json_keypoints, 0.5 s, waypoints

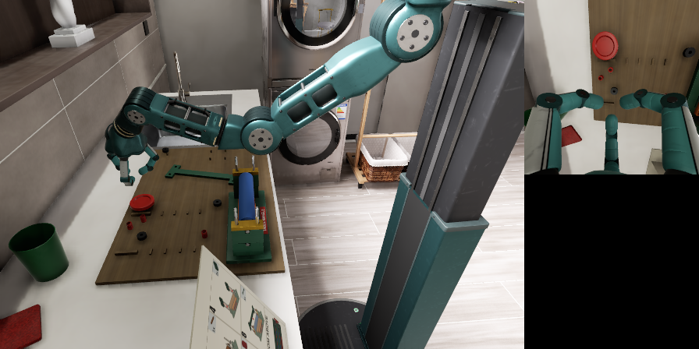R 690 -118 197, 10 -11 -99, -85 50 -14, 27, tips 0 -22 136, 19 11 136, -19 11 136. Base. Camera 408 619 672, -7 -83 -56, -99 10 -2
{"arm": {"points": [678.2, -105.5, 315.8, 710.2, -130.0, 200.4, 670.0, -106.4, 193.8], "thumb": [0.0, -21.9, 136.3], "index": [19.0, 11.0, 136.2], "middle": [-18.7, 10.8, 136.3]}, "base": [0.0, 0.0, 0.000]}

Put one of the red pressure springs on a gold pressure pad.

{"arm": {"points": [697.0, -141.6, 284.0, 731.3, -162.9, 168.4, 690.8, -138.0, 161.8], "thumb": [0.0, -22.4, 136.7], "index": [19.6, 11.0, 136.5], "middle": [-19.1, 10.7, 136.7]}}
